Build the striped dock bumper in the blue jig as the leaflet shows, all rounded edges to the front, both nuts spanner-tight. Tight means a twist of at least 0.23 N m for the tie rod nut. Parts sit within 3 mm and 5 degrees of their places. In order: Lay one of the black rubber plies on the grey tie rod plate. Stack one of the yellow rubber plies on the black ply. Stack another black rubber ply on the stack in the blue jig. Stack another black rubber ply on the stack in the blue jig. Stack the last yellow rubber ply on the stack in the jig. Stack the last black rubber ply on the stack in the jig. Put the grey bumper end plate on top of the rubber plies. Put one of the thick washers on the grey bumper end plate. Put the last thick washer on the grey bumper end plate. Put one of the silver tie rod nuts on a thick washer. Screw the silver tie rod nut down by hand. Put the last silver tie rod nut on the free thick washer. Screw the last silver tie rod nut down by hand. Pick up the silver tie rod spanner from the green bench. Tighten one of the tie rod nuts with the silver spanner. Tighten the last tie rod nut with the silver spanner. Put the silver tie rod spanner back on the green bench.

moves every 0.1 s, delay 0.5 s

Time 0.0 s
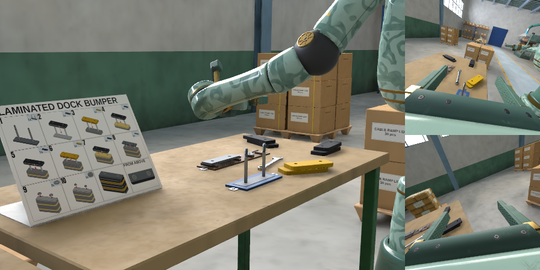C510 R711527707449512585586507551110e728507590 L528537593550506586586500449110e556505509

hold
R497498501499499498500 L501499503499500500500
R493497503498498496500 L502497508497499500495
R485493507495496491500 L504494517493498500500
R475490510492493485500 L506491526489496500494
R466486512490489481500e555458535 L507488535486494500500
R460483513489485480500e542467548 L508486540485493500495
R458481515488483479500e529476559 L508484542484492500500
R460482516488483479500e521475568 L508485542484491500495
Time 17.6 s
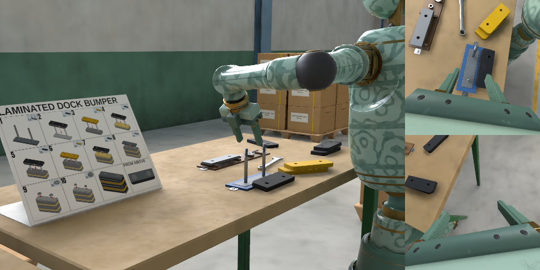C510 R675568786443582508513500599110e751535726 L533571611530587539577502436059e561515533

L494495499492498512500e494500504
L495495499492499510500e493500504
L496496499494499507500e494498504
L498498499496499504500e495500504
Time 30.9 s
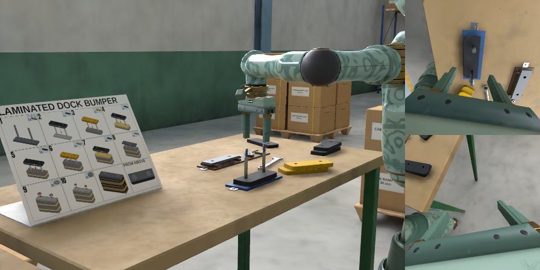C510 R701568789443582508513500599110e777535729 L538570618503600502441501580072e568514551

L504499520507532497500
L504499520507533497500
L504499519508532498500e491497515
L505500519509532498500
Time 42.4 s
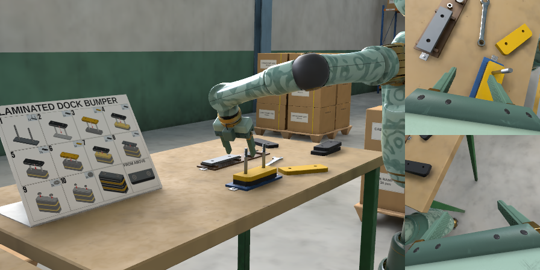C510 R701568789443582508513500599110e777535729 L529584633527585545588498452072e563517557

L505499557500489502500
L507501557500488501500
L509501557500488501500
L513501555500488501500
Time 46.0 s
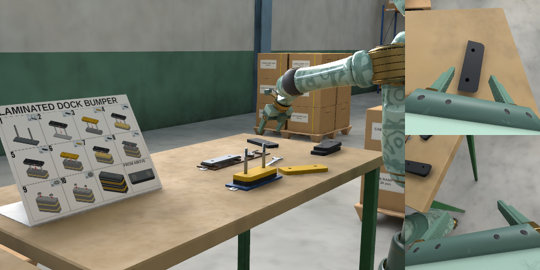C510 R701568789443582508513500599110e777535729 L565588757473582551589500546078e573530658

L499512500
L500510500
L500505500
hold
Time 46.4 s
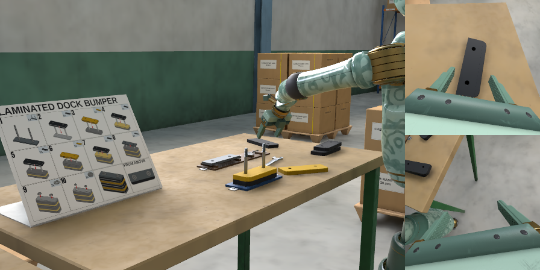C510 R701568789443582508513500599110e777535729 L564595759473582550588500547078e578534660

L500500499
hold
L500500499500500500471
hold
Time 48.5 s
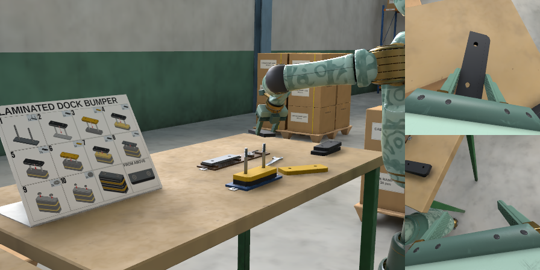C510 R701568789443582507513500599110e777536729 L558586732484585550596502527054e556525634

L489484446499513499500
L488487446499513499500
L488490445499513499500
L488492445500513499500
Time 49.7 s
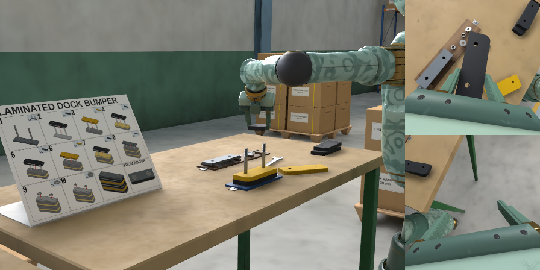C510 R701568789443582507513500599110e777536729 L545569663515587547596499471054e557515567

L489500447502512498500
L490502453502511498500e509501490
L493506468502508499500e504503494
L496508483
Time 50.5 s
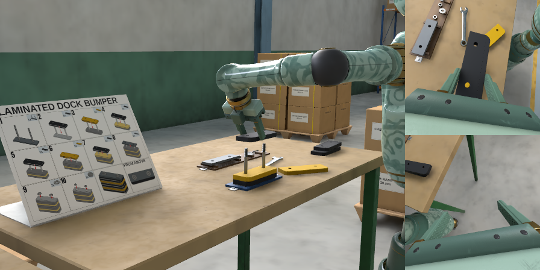C510 R701568789443582508513500599110e777536729 L536569616535583544579500438054e573514546

hold
hold
hold
hold
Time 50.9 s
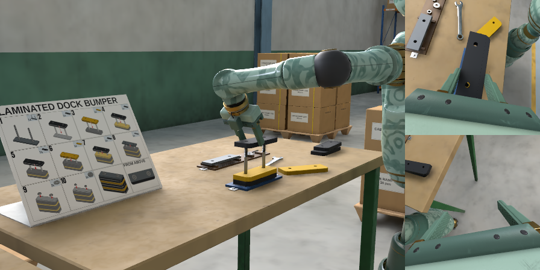C510 R701568789443582508513500599110e777536729 L535572612537582544577500436054e573515546

hold
L500501500
L500503500501501500500
L500504500
L500504499
L500504499
hold
L501501500
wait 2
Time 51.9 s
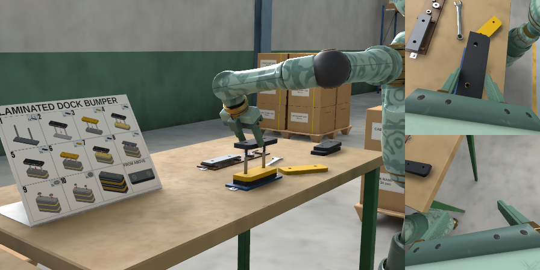C510 R701568789443582508513500599110e777536729 L535573612537582544576500435054e573515546

hold
L500504500
L500511500
L500522499
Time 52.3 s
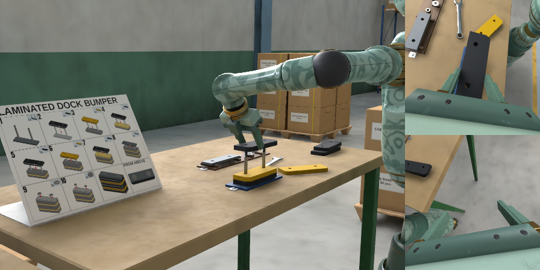C510 R701568789443582508513500599110e777536729 L535574612537582544576500435054e573515546

L500530499
L500531500
L500527500499500500500
L500519499
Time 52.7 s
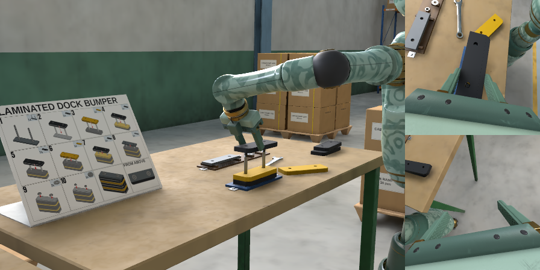C510 R701568789443582508513500599110e777536729 L535576612537582544576500435054e573515546

L500511500
hold
hold
hold
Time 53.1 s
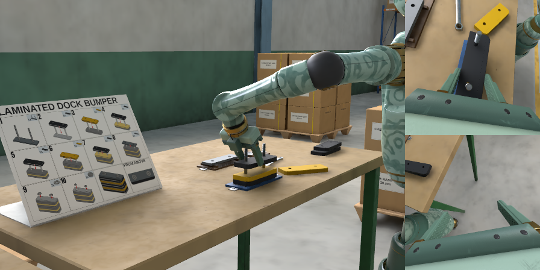C510 R701568789443582508513500599110e777536729 L535588612537582544576500436054e570516549

L500500500500500500518
hold
hold
hold
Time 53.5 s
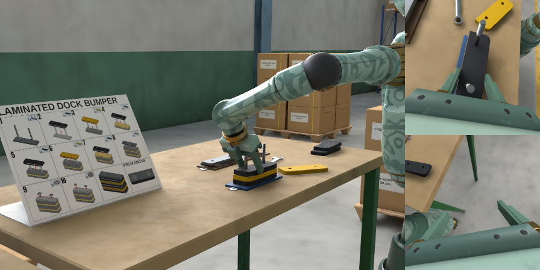C510 R701568789443582508513500599110e777536729 L535592612537582544576500435054e569516551

L499497497
L496493494
L491483490
L487471486
L496471497
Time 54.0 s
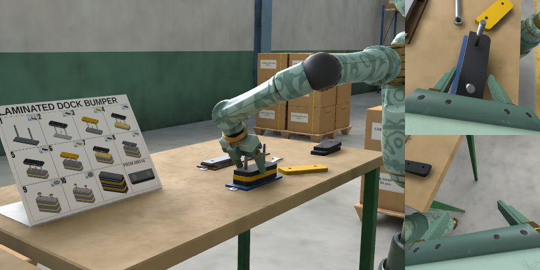C510 R701568789443582508513500599110e777536729 L535592612537582544576500435072e569516551

L515481521500499500500
L529492540
L533498545500499500500
L535501546
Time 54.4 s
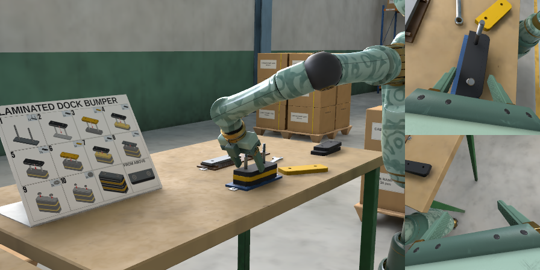C510 R701568789443582508513500599110e777536729 L533589610537582544576500435072e569516550

L535501546501499500500
L535501546501499500503
L535501546
L535501547501499499500
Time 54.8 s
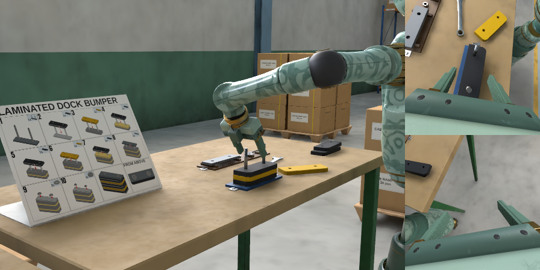C510 R701568789443582508513500599110e777536729 L537580616537582544577500436072e571515548

L535501547e481504526
L535501546501498500500e481502530
L535501546e481502533
L536501546e481504539
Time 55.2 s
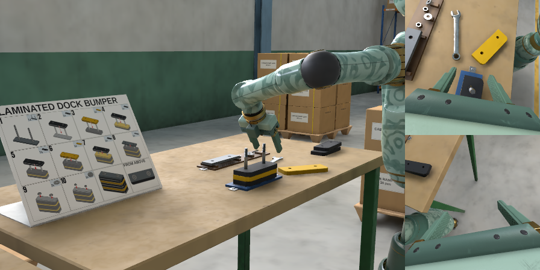C510 R701568789443582508513500599110e777536729 L552581636536582544578500437074e568516552

L536501546e482505544
L535501546501499500500e484504548
L535501546501498500500e487504552
L535501546e490504554
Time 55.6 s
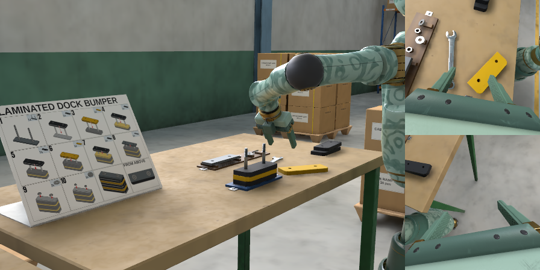C510 R701568789443582508513500599110e777535729 L566582656535582545579500438075e560517562

L536502546
L536501545500499500503
L535501545
L535501546501499500500
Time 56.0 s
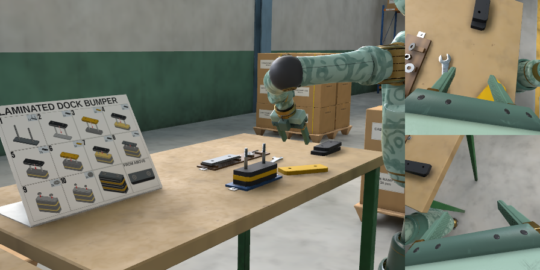C510 R701568789443582508513500599110e777535729 L581583675535582545579500439075e552519581

L535501546501499500500
L534501544e516504552
L532501541501499500500e519503548
L526501534
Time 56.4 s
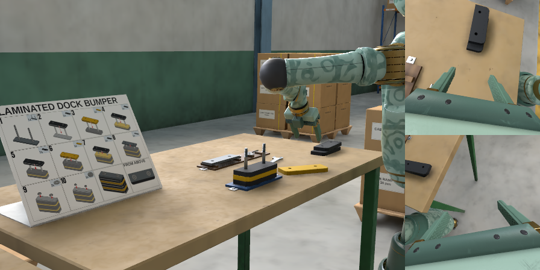C510 R701568789443582508513500599110e777536729 L595583695534582546580500441078e549521605

L518501522501499500500
L510500512
hold
L501500501
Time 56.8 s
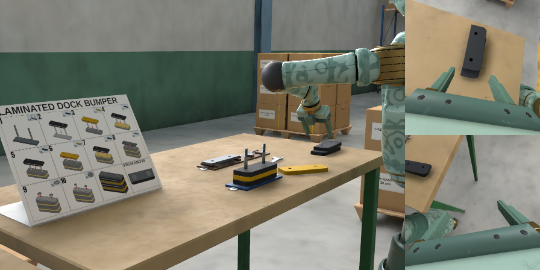C510 R701568789443582508513500599110e777535729 L609584714533582546581500441078e554524629

hold
hold
L501505501
L501511502
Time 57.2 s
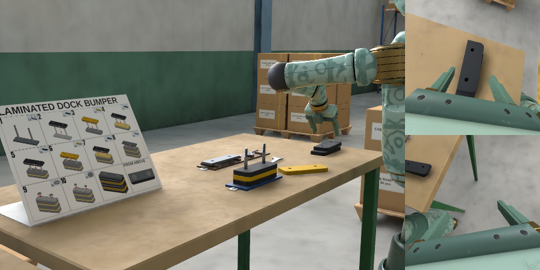C510 R701568789443582508513500599110e777535729 L617584725533582547582500442078e559525640

L502518504
L503523505
L503522504
L502517502
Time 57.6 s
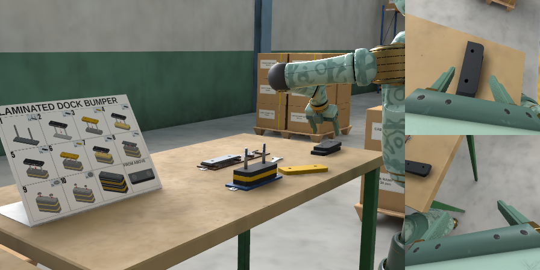C510 R701568789443582508513500599110e777535729 L618584725533582547582500442078e559525641

L500513500
L500510499
L500505500
hold
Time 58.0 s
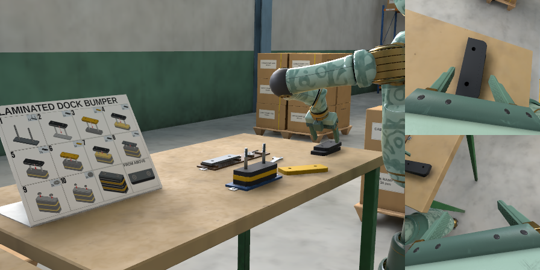C510 R701568789443582508513500599110e777535729 L619593727533582547582500442078e561530643

hold
hold
L500500499500500500471
hold
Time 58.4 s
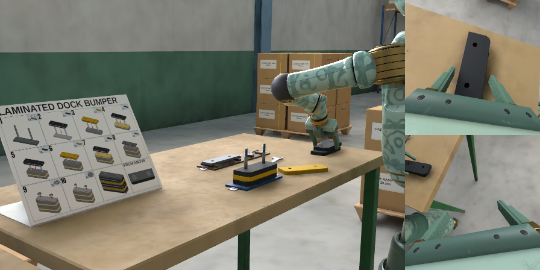C510 R701568789443582508513500599110e777535729 L619598728533582547582500442078e563534643

hold
hold
L500496500
L500490500500500500493
L497483495
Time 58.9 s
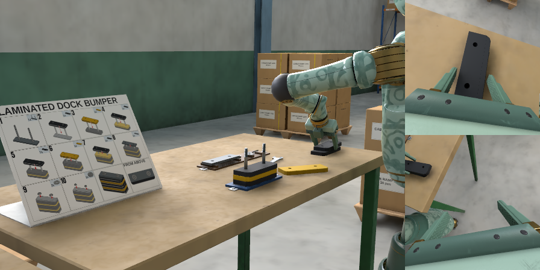C510 R701568789443582508513500599110e777535729 L619598728533582547582500442058e563534643

L489478485
L481477474500501500500
L474480465
L470482460e479483456
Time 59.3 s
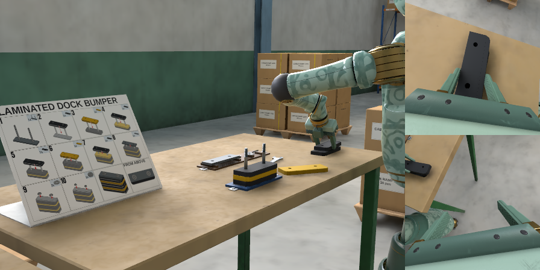C510 R701568789443582507513500599110e777535729 L619598728533582547582500442054e563534643

L469482458500501500500e481482452
L470483458
L470483458499501500500
L469483458
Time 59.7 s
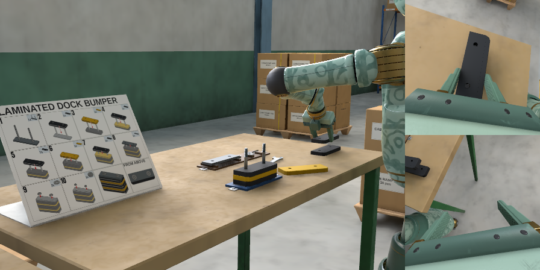C510 R701568789443582507513500599110e777535729 L613589720533582547581501442054e558528637

L469483458500501499500
L469483458500502500500
L469484458
L469486457499501500500
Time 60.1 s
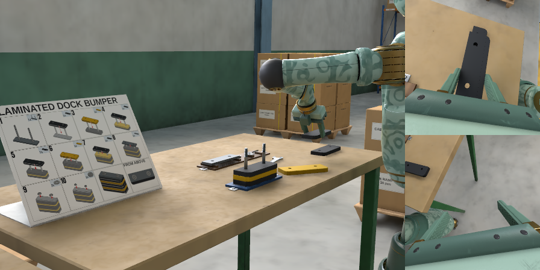C510 R701568789443582507513500599110e777536729 L600582702533582547581501441054e550522616

L468488457
L467490456
L467493456500501500500
L468495456
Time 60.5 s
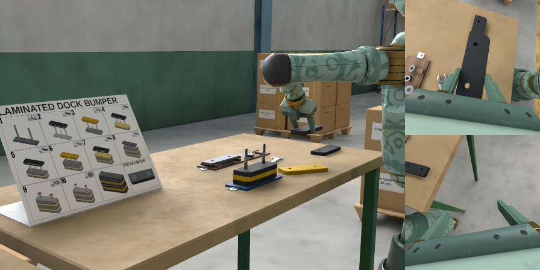C510 R701568789443582507513500599110e777536729 L587574684534582546580501440054e549517593

L468497456499501499500
L467499456499501500500
L467500456499501500500
L467500455
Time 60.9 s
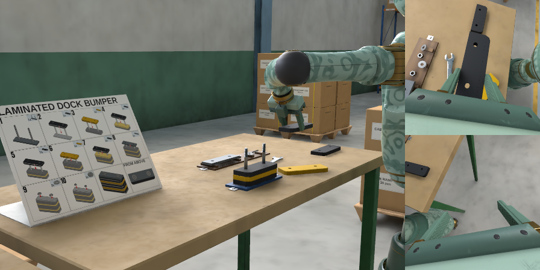C510 R701568789443582507513500599110e777536729 L574570666535582546579501439054e555515571

L467499455500501500500
L468500455
Re500499500 L467500455499501500500e510502490
L469501457499501500500e506503494
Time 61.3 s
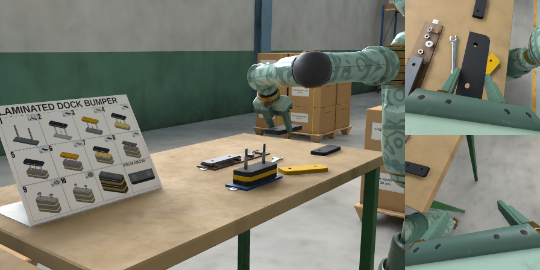C510 R701568789443582507513500599110e777536729 L560569647535582545578500438054e564515556

L471502461
L478505469
L487508482500501500500
L494507492
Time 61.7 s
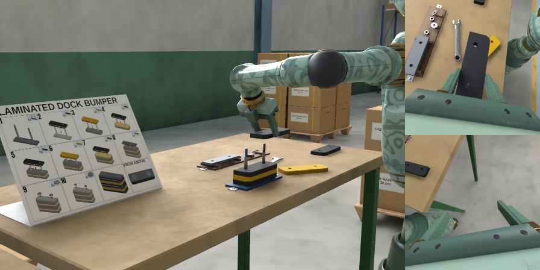C510 R701568789443582508513500599110e777536729 L547569628536582545577500437054e571515548

L498504497
hold
hold
hold
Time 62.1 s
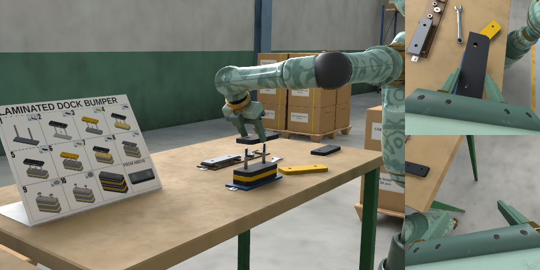C510 R701568789443582508513500599110e777535729 L536570613537582544577500436054e573515546

hold
L500501499
L500502499
L500502499
L500502500
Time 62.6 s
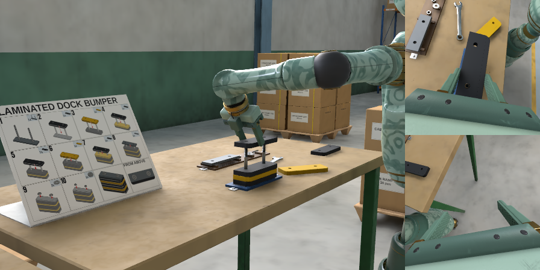C510 R701568789443582508513500599110e777535729 L535572612537582544576500435054e573515546

L500502500
L500502500
L501502500
L501502500
hold
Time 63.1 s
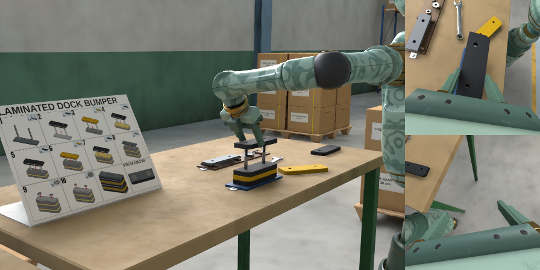C510 R701568789443582508513500599110e777535729 L535573612537582544576500435054e573515546

hold
hold
L500504499
L500509499
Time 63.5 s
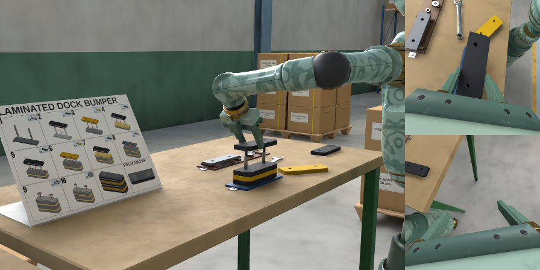C510 R701568789443582508513500599110e777535729 L535574612537582544576500435054e573515546

L500518500
L500525500
L500525500
L501521499
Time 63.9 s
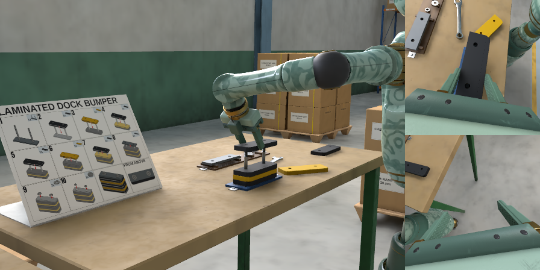C510 R701568789443582508513500599110e777535729 L535575612537582544576500435054e573515546

L501514499
L500508500
hold
hold
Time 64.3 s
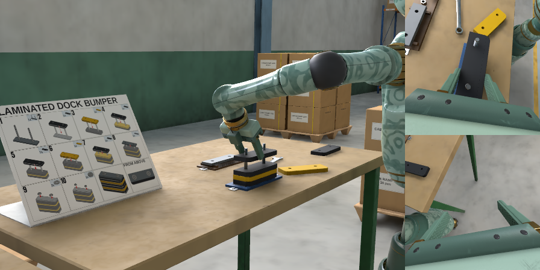C510 R701568789443582508513500599110e777535729 L535583612537582544576500435054e571516548

L500500499
hold
L500500500499500500518
L500500500
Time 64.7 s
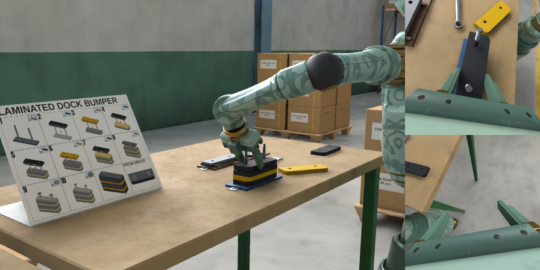C510 R701568789443582508513500599110e777535729 L535589612537582544576500436054e570516549

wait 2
L500499499
L498496497
L495491493
L490482488
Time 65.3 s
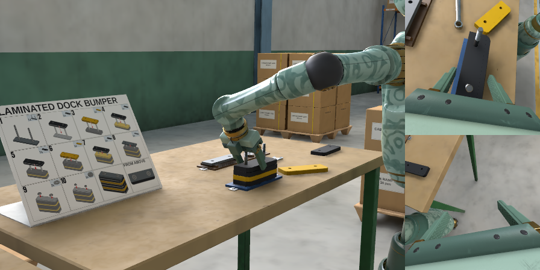C510 R701568789443582508513500599110e777535729 L535589612537582544577500436072e570516549

L489474486501502500500
L503475498500506500500
L520480515499510501500
L531489527499513501500
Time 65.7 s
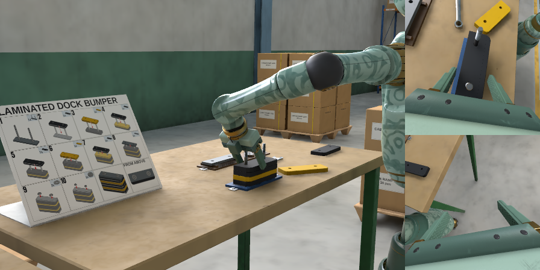C510 R701568789443582508513500599110e777535729 L535588611537582544576500436072e570516549

L536497533499513501500
L537503535499512500500
L537506534500512500503
L537509534500512500500
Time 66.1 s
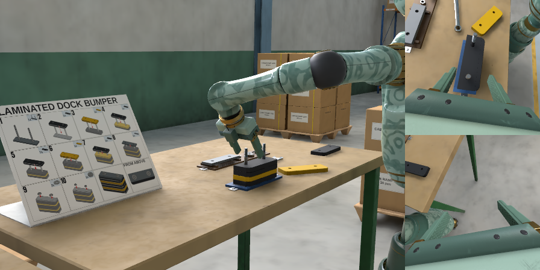C510 R701568788443582508513500599110e777535729 L534579609539582542573500431072e571515548

L537511533500512499500
L537513533501512499500
L536514532501512499500e481502527
L533513529501510499500
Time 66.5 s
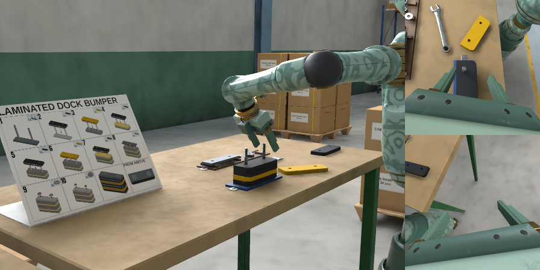C510 R701568789443582508513500599110e777535729 L549578623545583532558500419073e569515550

L527511526501509499503
L520509518501506499500
L512505511501503499500
L506502505
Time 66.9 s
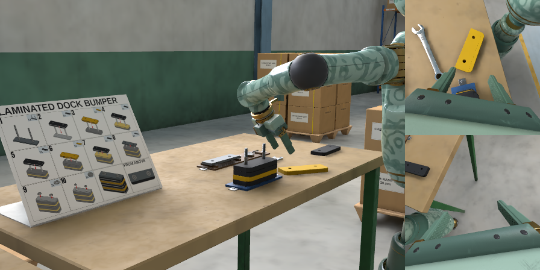C510 R701568789443582508513500599110e777535729 L565583637551583524543500410075e563517558

L502501501500501500500
hold
hold
hold
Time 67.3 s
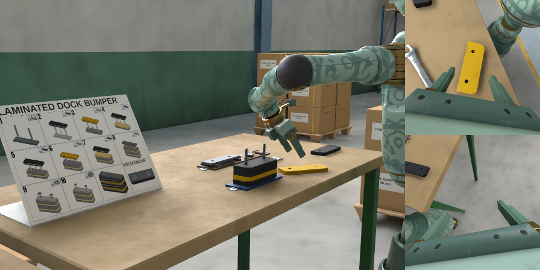C510 R701568789443582507513500599110e777535729 L575587647554582518532500405078e556518569

hold
L502504500
L504510501
L507518501
L508523501
L506521501
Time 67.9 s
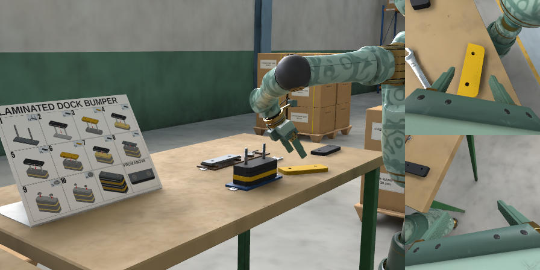C510 R701568789443582508513500599110e777535729 L576588648555582518531500405078e556518571

L504516500
L502512500
L501510499
hold
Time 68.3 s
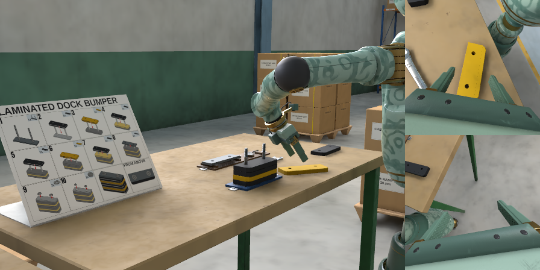C510 R701568789443582508513500599110e777535729 L577592648555582518531500405078e555520572

L500501500
L500500500
hold
L500500500500500500471
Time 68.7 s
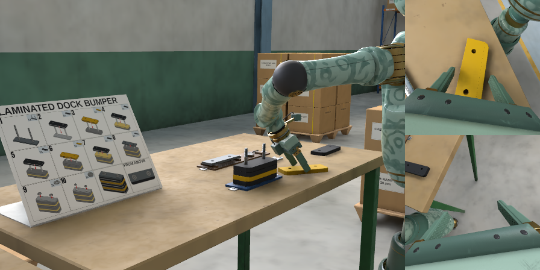C510 R701568789443582508513500599110e777535729 L579600648555582518531500405078e555522574

hold
hold
hold
L500498500
L500493500500500500493
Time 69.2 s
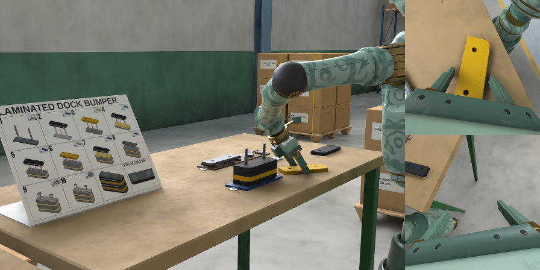C510 R701568789443582508513500599110e777535729 L579601648555582518531500405078e554523575

L499485499500499500500
L496474496500498500500
L491465492500496500500
L484457487500494500500
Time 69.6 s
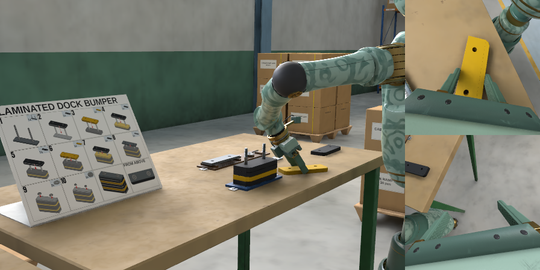C510 R701568789443582508513500599110e777535729 L579601648555582518531500405054e554523575

L479454483499492500500
L474458479499490501500
L469464475499489501500
L464472471500487500500
